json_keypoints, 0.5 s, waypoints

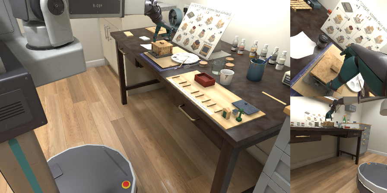R 751 150 865, -5 5 -100, 98 -18 -6, 66, tips 15 -10 122, 16 103 119, 6 38 91, -9 35 86, -20 37 82. Base. Camera -150 -777 1267, 53 65 -54, 77 -64 -2
{"arm": {"points": [756.9, 143.8, 984.5, 709.0, 157.6, 867.1, 793.6, 141.7, 862.4], "thumb": [14.8, -10.5, 122.1], "index": [15.8, 103.3, 118.6], "middle": [5.8, 38.2, 90.8], "ring": [-9.4, 34.8, 86.3], "little": [-20.4, 36.8, 82.0]}, "base": [0.0, 0.0, 0.000]}

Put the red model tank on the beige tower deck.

{"arm": {"points": [751.2, 125.9, 987.1, 709.6, 138.6, 869.3, 782.8, 124.5, 865.5], "thumb": [14.8, -1.5, 122.2], "index": [14.8, 95.5, 121.2], "middle": [6.5, 36.6, 87.6], "ring": [-8.7, 31.2, 78.0], "little": [-17.6, 32.9, 70.4]}, "base": [0.1, 0.2, 0.000]}
